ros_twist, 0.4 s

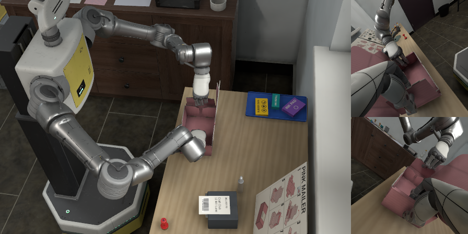R 589 -70 779, 0 19 -98, -2 98 19, 5, tips 16 33 134, 25 54 133, 6 55 132, -11 48 61. L 576 114 858, 0 14 -99, -12 98 14, 1, tips 16 -30 121, 22 -45 119, 7 -49 68, -11 -47 60. Base. Camera 806 -1146 2259, -17 63 -76, 98 19 -6

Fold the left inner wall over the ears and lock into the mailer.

right_twist: {linear: {x: 0.001, y: -0.008, z: 0.012}, angular: {x: 0.13, y: 0.00, z: 0.00}}
right_gripper: {position: 0.000}
right_thumb: {thumb_x: 0.003, thumb_y: 0.014, thumb_z: -0.008}
right_index: {index_x: -0.004, index_y: -0.010, index_z: -0.002}
right_middle: {middle_x: 0.000, middle_y: -0.010, middle_z: -0.002}
right_ring: {ring_x: 0.000, ring_y: 0.000, ring_z: 0.000}
left_twist: {linear: {x: 0.000, y: 0.000, z: 0.000}, angular: {x: 0.00, y: 0.00, z: 0.00}}
left_gripper: {position: 0.000}
left_thumb: {thumb_x: 0.000, thumb_y: 0.000, thumb_z: 0.000}
left_index: {index_x: 0.000, index_y: 0.000, index_z: 0.000}
left_middle: {middle_x: 0.000, middle_y: 0.000, middle_z: 0.000}
left_ring: {ring_x: 0.000, ring_y: 0.000, ring_z: 0.000}
cmd_vel: {linear: {x: 0.000, y: 0.000}, angular: {z: 0.000}}
